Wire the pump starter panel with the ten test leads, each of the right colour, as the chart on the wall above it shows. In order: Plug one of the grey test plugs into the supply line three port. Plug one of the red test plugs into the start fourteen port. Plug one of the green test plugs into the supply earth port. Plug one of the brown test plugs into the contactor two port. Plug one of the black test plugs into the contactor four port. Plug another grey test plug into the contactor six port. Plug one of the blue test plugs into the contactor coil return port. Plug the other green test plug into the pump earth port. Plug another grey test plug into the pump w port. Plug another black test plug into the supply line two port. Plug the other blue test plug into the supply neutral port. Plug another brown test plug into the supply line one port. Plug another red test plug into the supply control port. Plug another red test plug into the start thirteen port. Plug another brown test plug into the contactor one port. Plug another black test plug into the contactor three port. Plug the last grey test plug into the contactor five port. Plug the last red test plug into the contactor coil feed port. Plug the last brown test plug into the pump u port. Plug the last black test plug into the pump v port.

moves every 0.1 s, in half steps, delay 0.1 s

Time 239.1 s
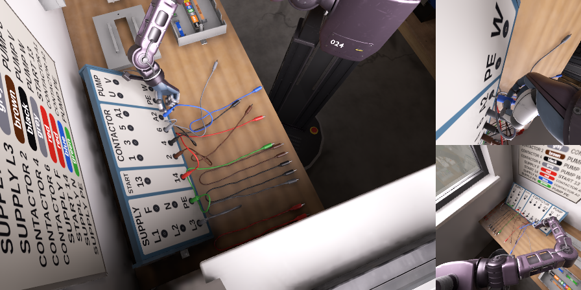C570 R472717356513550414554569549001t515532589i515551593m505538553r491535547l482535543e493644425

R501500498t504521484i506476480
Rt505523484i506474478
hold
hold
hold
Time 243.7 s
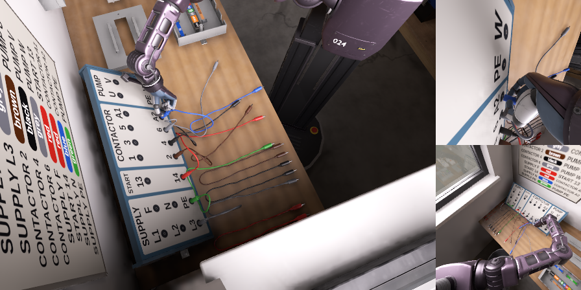C570 R468720353499562421556566550000t511535589i514555593m505538553r491536547l482535543e492648421

R508500503496498499500
R508500503
hold
hold
hold
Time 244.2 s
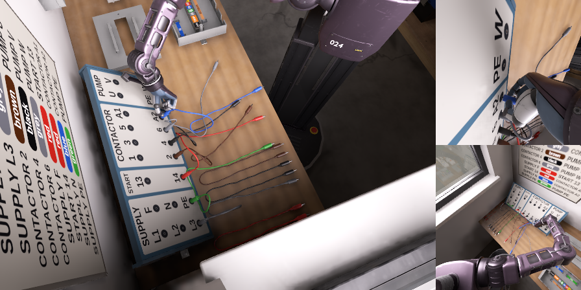C570 R468720353500560420556567549000t512535589i514554593m505538553r491536547l482535543e492646423

hold
hold
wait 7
Rt507522481i507470477
Rt505516488i505476484m500499503r500500501l500500501
Rt503502498i502489495m500498506r501498505l501499505
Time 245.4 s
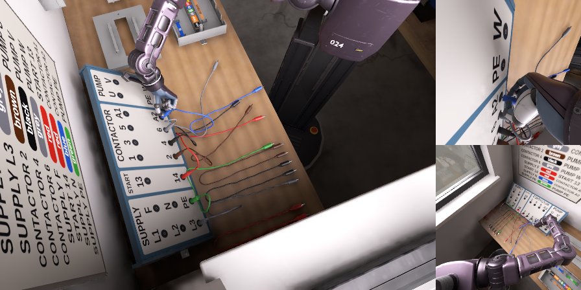C570 R469719354500560420556567549000t512535589i515554593m505538553r491536547l482535543e492645423

Rt502492501i500499499m500497508r500498507l501499506
Rt503492501i500501499m500499507r500499506l500499505
Rt502492501m500501505r500500504l500499504
Rt501496500i500501499m500502504l500500501
Rt500499500m500501503
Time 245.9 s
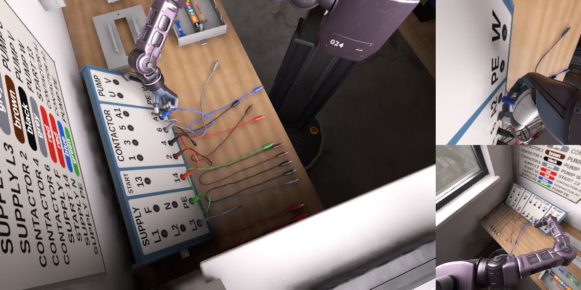C570 R469720354500560420556566549007t515525591i515554592m505536561r492534555l482533550e492645423

Rt500501500m500501503
hold
R507498497498498499500
R518492498489488495500
R526490498484480492500m499501503
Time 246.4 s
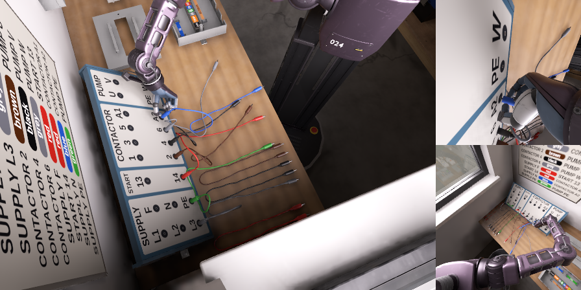C570 R469719354501559419556567550007t515525591i515554591m505537562r492534555l482533550e492645424

R520490499487484494500
hold
R504498498498500499500m500500501
hold
Rm501500500
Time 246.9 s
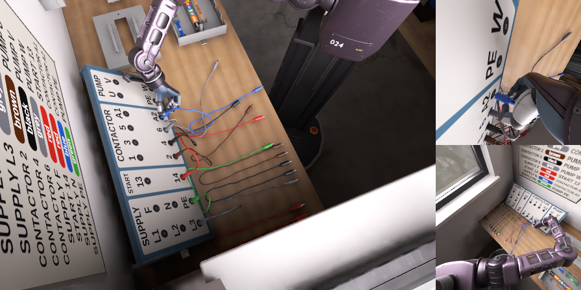C570 R472718354510553416554568549008t515525591i515554591m505537564r492534555l482533550e493644424

hold
Rm500499499
hold
Rt500504500i500496501
Rm500500499
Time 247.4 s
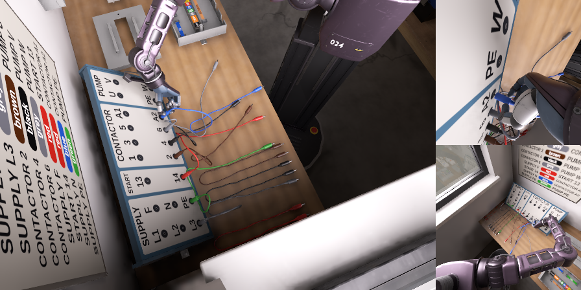C570 R472718354510553416554568549007t515525591i515554591m505537563r492534555l482533550e493644424

Rt499499500i500495500
Rt500498500i501494500
Ri500499499
Rt501512494i502488493m500500499r500500499l500500499
Rt503523486i505480484m500500497r500500497l500500498
